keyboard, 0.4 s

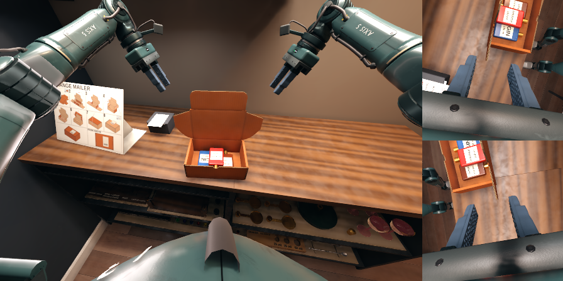R 221 195 488, -43 90 2, 7 1 100, 45. L -166 195 506, 45 89 -4, -6 -2 -100, 45. Base. Head 3 42. Camera 1422, 0 67 74, 100 0 0

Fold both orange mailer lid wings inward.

R> f16 L> f17
